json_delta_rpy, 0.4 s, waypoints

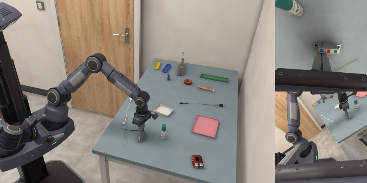R 410 -38 311, -31 83 -46, 91 11 -41, 110. L 514 435 43, 0 0 -100, 5 -100 0, 2. Base. Camera 1243 -407 1032, -56 62 -54, 74 68 1

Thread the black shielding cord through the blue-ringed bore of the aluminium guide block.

{"right": {"position": {"x": 0.1, "y": 0.0, "z": -0.1}, "rotation": {"roll": 0.0, "pitch": -0.1, "yaw": 0.0}}, "left": {"position": {"x": 0.2, "y": -0.1, "z": 5.1}, "rotation": {"roll": 0.0, "pitch": 0.0, "yaw": 0.3}, "grip": 0.08}}
